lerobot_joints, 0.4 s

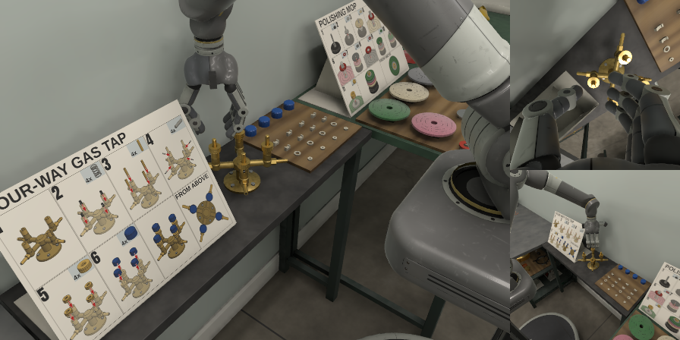R joints -33 40 -43 96 -130 -66 -50, 633 21 173, 0 0 -100, -68 -73 0, 43, tips 0 -34 176, 30 32 178, 0 32 178, -30 32 178. Torso joints 755. Base. Camera 8 666 727, 49 -62 -61, -79 -62 0
{"j1.pos": -33.4, "j2.pos": 40.1, "j3.pos": -43.2, "j4.pos": 96.3, "j5.pos": -130.1, "j6.pos": -66.3, "j7.pos": -49.8, "grip.pos": 28, "thumb_x.pos": 0.0, "thumb_y.pos": -34.0, "thumb_z.pos": 175.9, "index_x.pos": 30.3, "index_y.pos": 31.6, "index_z.pos": 178.2, "middle_x.pos": 0.0, "middle_y.pos": 32.1, "middle_z.pos": 178.0, "ring_x.pos": -30.3, "ring_y.pos": 32.0, "ring_z.pos": 178.2, "t1.pos": 754.8, "forward.pos": 0.0, "left.pos": 0.0, "turn_left.pos": 0.0}

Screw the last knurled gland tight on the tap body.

{"j1.pos": -32.8, "j2.pos": 42.6, "j3.pos": -41.7, "j4.pos": 97.2, "j5.pos": -129.0, "j6.pos": -62.7, "j7.pos": -52.1, "grip.pos": 28, "thumb_x.pos": 0.0, "thumb_y.pos": -33.9, "thumb_z.pos": 176.0, "index_x.pos": 30.3, "index_y.pos": 31.3, "index_z.pos": 178.3, "middle_x.pos": 0.0, "middle_y.pos": 32.2, "middle_z.pos": 177.8, "ring_x.pos": -30.3, "ring_y.pos": 31.5, "ring_z.pos": 178.2, "t1.pos": 754.8, "forward.pos": 0.0, "left.pos": 0.0, "turn_left.pos": 0.0}
